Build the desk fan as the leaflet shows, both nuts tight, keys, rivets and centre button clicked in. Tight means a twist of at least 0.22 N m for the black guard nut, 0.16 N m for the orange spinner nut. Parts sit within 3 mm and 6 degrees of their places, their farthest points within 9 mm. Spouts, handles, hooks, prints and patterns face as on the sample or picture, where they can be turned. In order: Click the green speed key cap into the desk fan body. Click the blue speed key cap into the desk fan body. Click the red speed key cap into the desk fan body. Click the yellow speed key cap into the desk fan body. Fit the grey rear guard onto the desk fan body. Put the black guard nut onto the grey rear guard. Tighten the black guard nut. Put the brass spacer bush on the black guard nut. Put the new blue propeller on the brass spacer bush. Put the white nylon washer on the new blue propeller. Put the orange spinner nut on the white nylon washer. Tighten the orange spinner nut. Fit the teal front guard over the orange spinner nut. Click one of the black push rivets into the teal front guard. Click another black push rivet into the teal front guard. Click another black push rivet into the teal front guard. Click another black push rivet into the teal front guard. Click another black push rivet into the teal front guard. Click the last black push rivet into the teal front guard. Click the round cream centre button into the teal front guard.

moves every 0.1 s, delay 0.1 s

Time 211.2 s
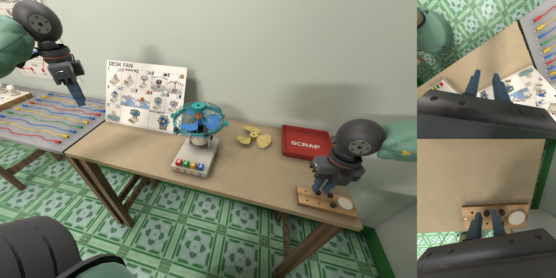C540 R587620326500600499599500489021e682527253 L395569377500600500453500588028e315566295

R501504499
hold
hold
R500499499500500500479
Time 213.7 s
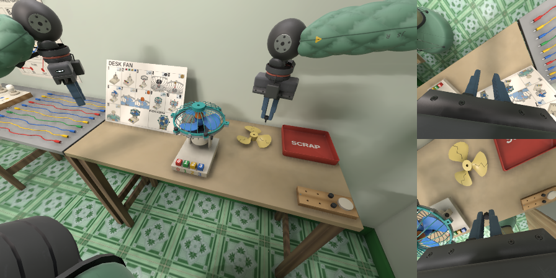C540 R544576368500600499588499453012e646496293 L395569377500600500453500588028e315566294

R457493540501511500500e451497540
R457496541501511500500e449499538
R458499540501511501500e449503536
R460502538501511501500e450508535
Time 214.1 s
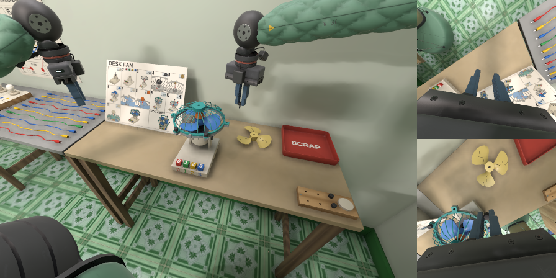C540 R525574386500600499579499438012e626494309 L395569377500600500453500588028e315566294

R467506532501509500500
R475510524501507500500
R486511514501504500500
R494509506501502500500
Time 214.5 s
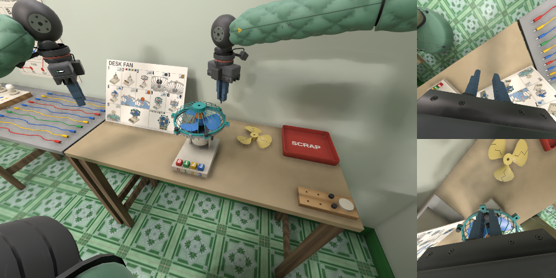C541 R511578399500600499570499429012e609497320 L395569376500600500453500588028e316566294

hold
R500500499
hold
hold
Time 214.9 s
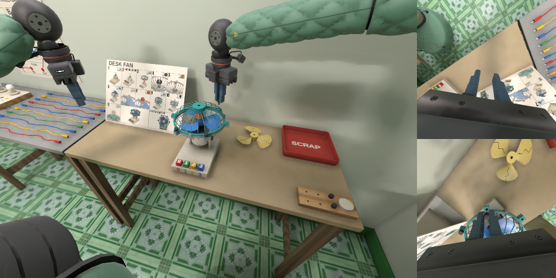C540 R510580401500600500569500428012e607498322 L395569376500600500453500588028e316566294

hold
hold
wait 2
R501502498
R501506498
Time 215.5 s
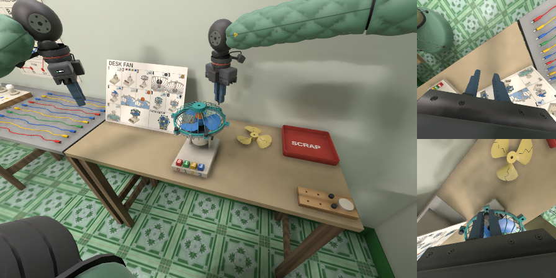C541 R510580401500600500569500428012e607498322 L395569377500600500453500588028e316566294

R501507499
R501507499
R501505498
R501504498
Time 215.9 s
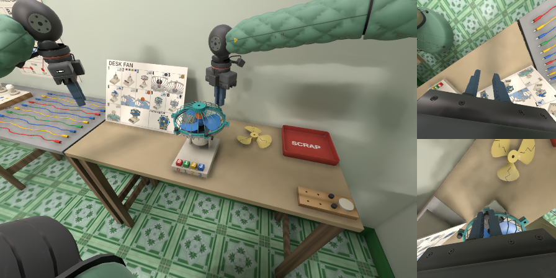C541 R510584401500600500569500428012e607500323 L395569377500600500453500588028e316566294

R501503499
R500503499
hold
hold
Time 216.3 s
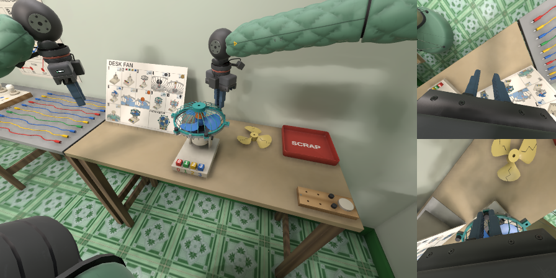C541 R510586401500600500569500428012e607501324 L395569377500600500453500588028e316566294

hold
R501503498
R501507498
R501508499
R501508499
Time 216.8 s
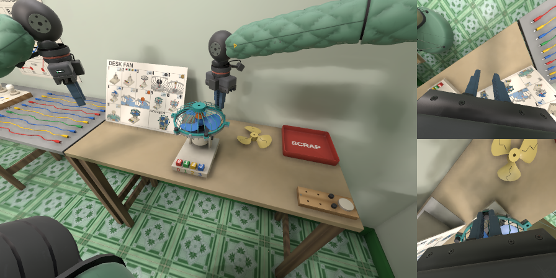C540 R510587401500600500569500428012e607502324 L395569377500600500453500588028e316566294

R501509499
hold
hold
R501504499
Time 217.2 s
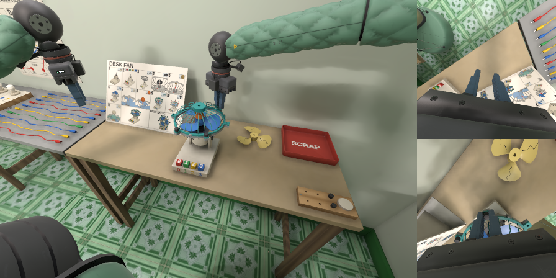C540 R510588401500600500569500428012e607502325 L395569377500600500453500588028e316566295

R501500499500500500510
R501499499500500500509
hold
hold
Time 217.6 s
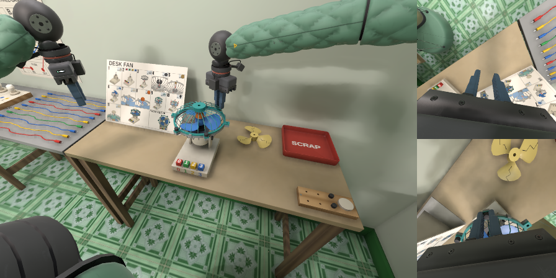C540 R510587401500600499569500428016e607502324 L395569377500600500453500588028e316566295

R500496498
R500487498
R501479497
R505477494
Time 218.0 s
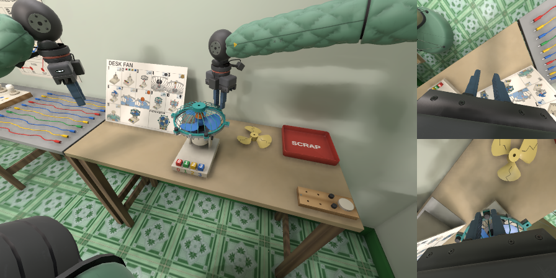C541 R510586401500600500569500428021e607501323 L395569376500600500453500588028e316566294

R511481488
R522491477500501500500
R533499466e530494481
R540506459500501500500e538496476
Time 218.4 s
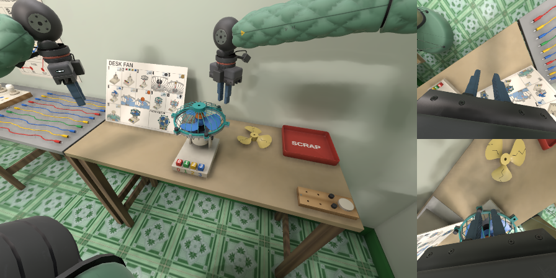C541 R515579395500600500569500428021e614497318 L396569376500600500453500588028e316566294

R543510455e541500474
R543512455500501500500e541502473
R544514454500502500500e541504471
R543516455e539506470
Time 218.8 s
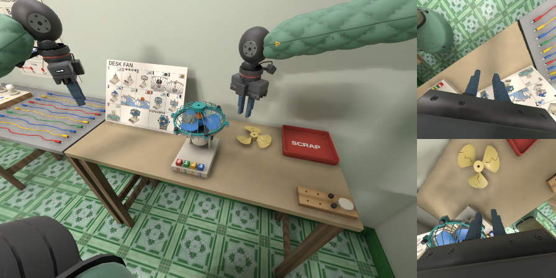C540 R533583377500600501568500427021e632494305 L395569377500600500453500588028e315566294

R543516455499501500500
R544516454499502500500
R544516455
R543518456e535511462
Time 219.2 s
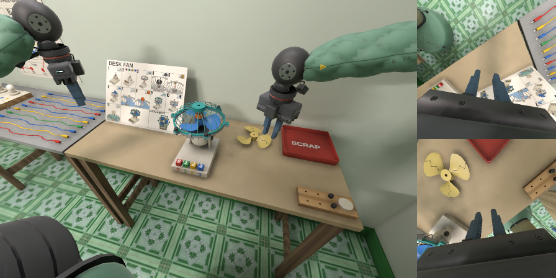C540 R552591357500600500566500425021e651497288 L395569377500600500453500588028e315566294

R543519455500501500500
R543519455500502499500
R542519456499502499500e532518456
R542521456e530520454
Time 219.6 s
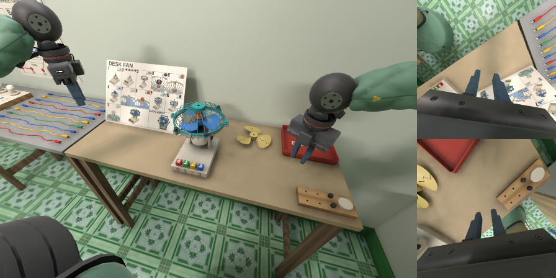C540 R570599338500600501565501424021e668502268 L395568377500600500453500588028e315566295

R540521458500501500500e528522452
R534520465500501500500
R528518471e520529465
R518514481e514527478
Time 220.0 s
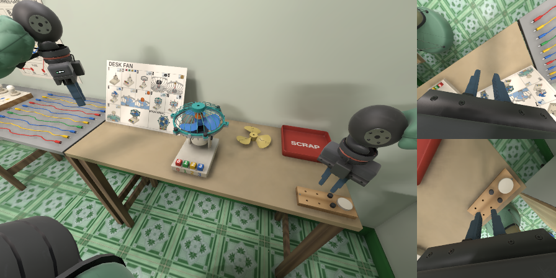C540 R587609321499600500563501423021e680512246 L395569377500600500453500588028e315566295

R510510490e508521490
R504505495e503511499
R501501497500501500500
R500499499
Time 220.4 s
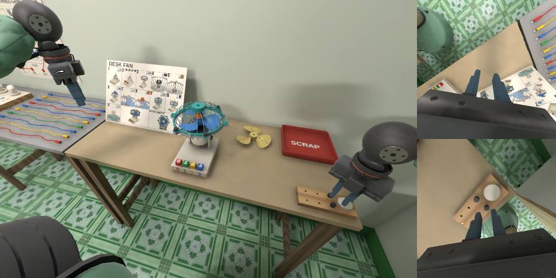C540 R592614315500600500563500422021e685521238 L394569378500600500453500588028e315566295

R500499499500500500500
hold
hold
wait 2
R501503499
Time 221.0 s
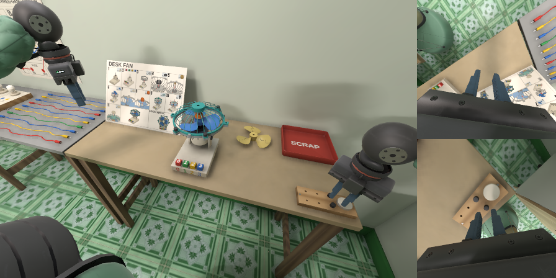C540 R592614315500600500563500422021e685521238 L395569377500600500453500588028e315566295

R501508499
R500511498
R500513498
R500512498
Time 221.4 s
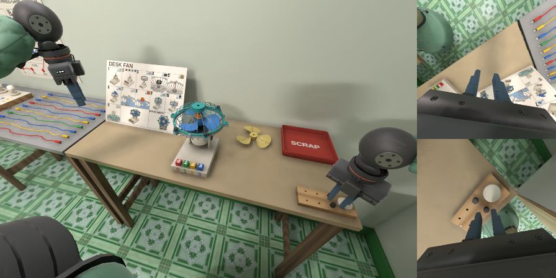C540 R592618315500600500563500422021e685523239 L395569377500600500453500588028e315566295

R501510498
R501507499
R500504499
R500501499
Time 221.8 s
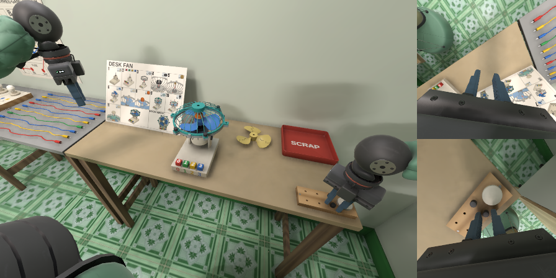C540 R592622315500600500563500422021e685525240 L395569377500600500453500588028e315566295

hold
R501499499500500500479
hold
R500499499
hold
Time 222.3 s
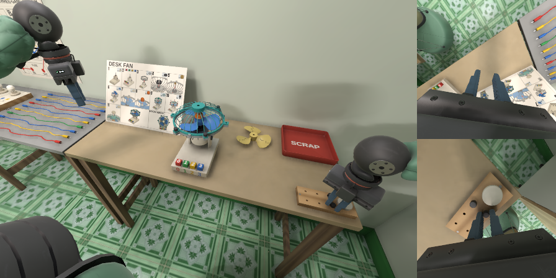C540 R592623315500600500563500422013e685526241 L395569377500600500453500588028e315566295

hold
hold
R501488499e498493500
R500476500500499500500e498487497
R494463503500495500500e496483501
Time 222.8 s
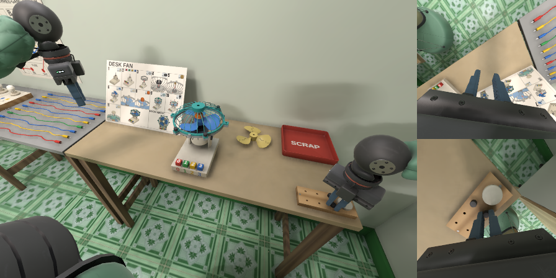C540 R592621315500600500563500422012e685524240 L395569377500600500453500588028e315566295

R487455508500490500500e492477509
R476453519500480500500e484472528
R465458528500471500500e477471545
R458466533500466500500e473475554
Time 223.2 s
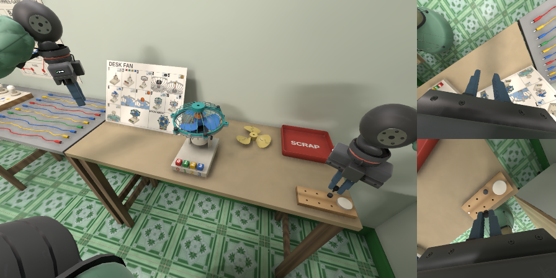C540 R586602320500600500576500435012e681514245 L394568378500600500453500588028e315566295

R454470535500462500500e469481558
R452474536500461501500e467486558
R451477537500460501500e465491558
R452481537501460501500e464496556
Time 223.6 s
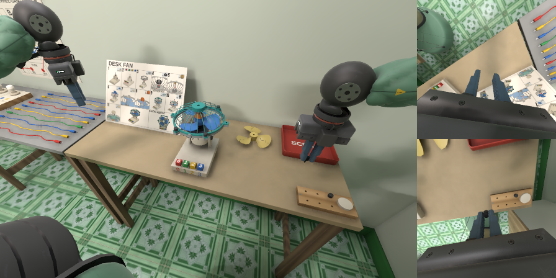C540 R566589336500600499599499485012e668504268 L395569377500600500453500588028e315566295

R452483537501459501500e461500555
R452485537500459500500e459503554
R451487538501459500500e458507552
R449489539501458501500e456511551
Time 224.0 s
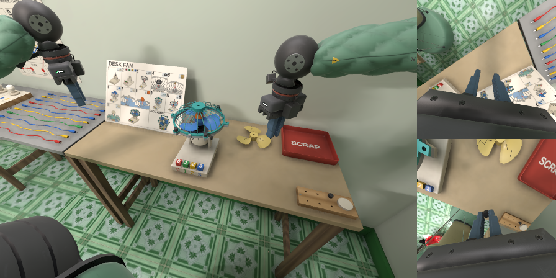C540 R545582353501600499589500546012e652502291 L395569377500600500453500588028e315566295

R451491537500459501500e456513547
R456495534501463500500
R466499527501471500500
R478502518501480501500
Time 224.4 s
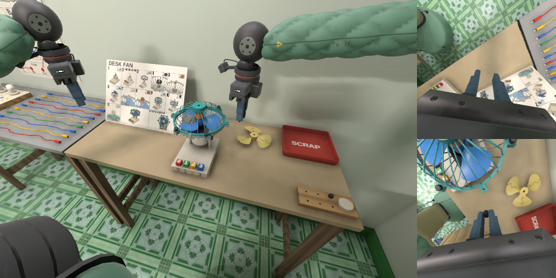C540 R523578369501600499547500588012e634506310 L395569377500600500453500588028e316566294

R489505508501489501500
R496503502501495500500
hold
hold
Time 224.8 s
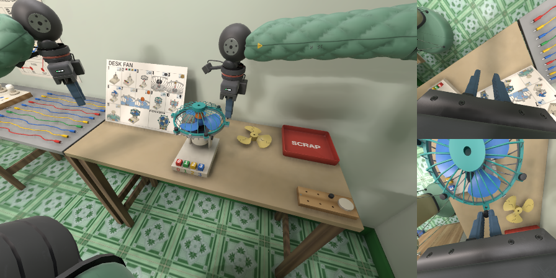C540 R516580375500600500527500596012e628510316 L395568377500600500453500588028e316566294

R501499499
hold
hold
hold
R502498499
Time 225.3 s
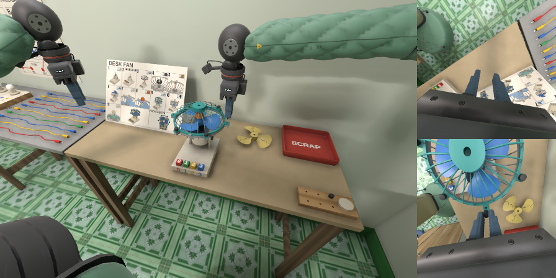C540 R516580375500600500528500596012e628510316 L395569377500600500453500588028e316566294

hold
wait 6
R500499498
hold
hold
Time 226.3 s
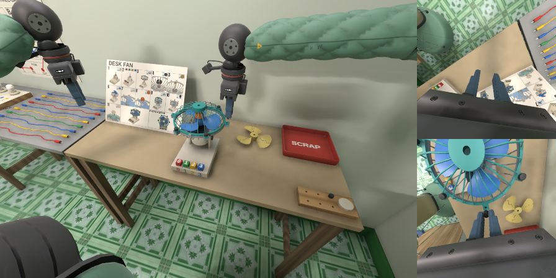C540 R517580375500600500528500596012e628510316 L395569377500600500453500588028e315566294

R500498499
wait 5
R500503498
R500506498
R500507499
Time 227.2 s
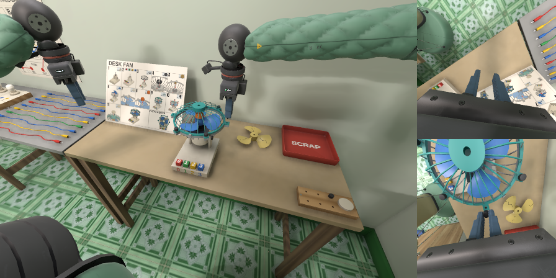C540 R516581375500600500528500596012e628510316 L395569377500600500453500588028e315566294

R501506499
R501505499
R500504499
R500504498
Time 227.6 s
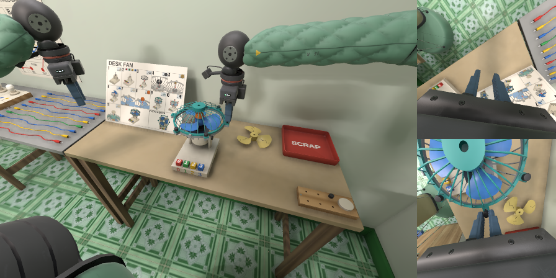C540 R516584375500600500528500596012e628512317 L395569377500600500453500588028e315566294

R501503498
R501501499
hold
hold
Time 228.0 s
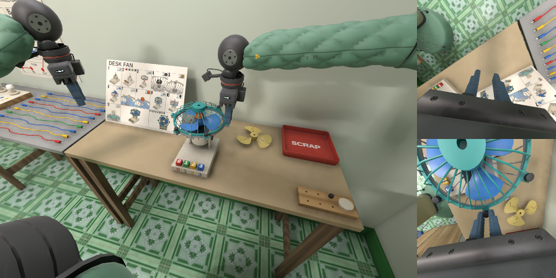C540 R516586375500600500528500596012e628513317 L395569377500600500453500588028e315566294

R501503499
R501507498
R500508498
R501508499
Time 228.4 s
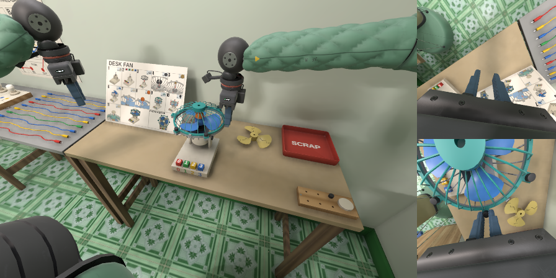C540 R516587375500600501528499596012e628514318 L395569377500600500453500588028e316566294

R501509499499500500500
hold
hold
hold
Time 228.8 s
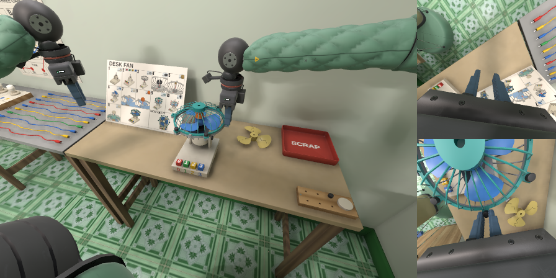C540 R516588375500600500528500596012e628514319 L395569377500600500453500588028e316566295

R501504498e496501503
R501500498500500500510
R501499498
hold
